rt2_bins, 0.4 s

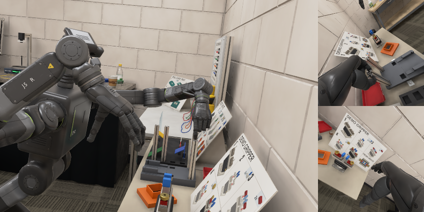R 362 -449 296, 0 0 -100, 100 0 0, 96, tips 15 -12 123, 21 106 124, 4 106 125, -13 107 122, -28 104 102. L 578 69 179, 0 -7 -100, -2 100 -7, 5, tips 15 -34 124, 16 -64 126, 6 -45 62, -10 -43 56, -22 -42 51. Base. Camera 511 -1090 524, -8 98 -20, 99 10 10

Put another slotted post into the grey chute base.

0 128 128 128 128 128 128 0 128 128 128 128 128 128 128 128 128 128 128 128 128 128 128 128 128 121 128 128 128 255 128 128 128 128 128 128 128 128 128 128 128 128 128 128 128 128 128 128
